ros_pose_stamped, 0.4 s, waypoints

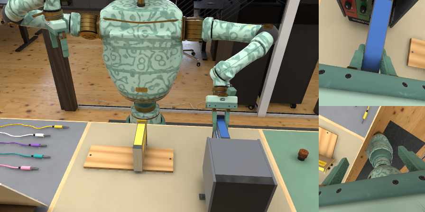R 298 -305 354, 0 -1 -100, -76 -64 0, 110. L 500 332 139, 59 -1 -81, -1 -100 0, 32. Base. Camera 1268 129 757, -82 -3 -56, -4 100 1
right_pose: {position: {x: 0.2984, y: -0.3054, z: 0.3541}, orientation: {x: 0.907, y: -0.422, z: 0.003, w: 0.003}}
right_gripper: {position: 0.1100}
left_pose: {position: {x: 0.4997, y: 0.3316, z: 0.1387}, orientation: {x: 0.951, y: -0.008, z: 0.311, w: 0.001}}
left_gripper: {position: 0.0318}
base: {forward: 0.0000, left: 0.0000, turn_left: 0.000}

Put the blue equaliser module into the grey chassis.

right_pose: {position: {x: 0.2983, y: -0.3054, z: 0.3538}, orientation: {x: 0.907, y: -0.422, z: 0.003, w: 0.002}}
left_pose: {position: {x: 0.5137, y: 0.3322, z: 0.1407}, orientation: {x: 0.951, y: -0.007, z: 0.308, w: 0.000}}
left_gripper: {position: 0.0218}
base: {forward: 0.0000, left: 0.0000, turn_left: -0.001}
